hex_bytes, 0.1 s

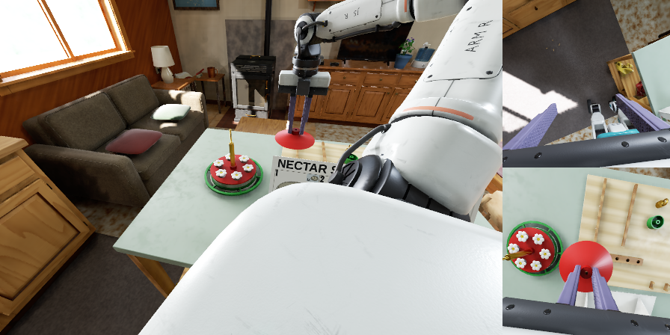R 143 297 545, 1 100 0, 98 -1 -21, 25. L -431 117 -56, 0 100 0, 47 0 88, 128. Base. Head -62 40. Camera 525, 0 64 77, 100 0 0

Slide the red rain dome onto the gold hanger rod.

7F16E17A9800800800FFD800800800800800800000800800800800800
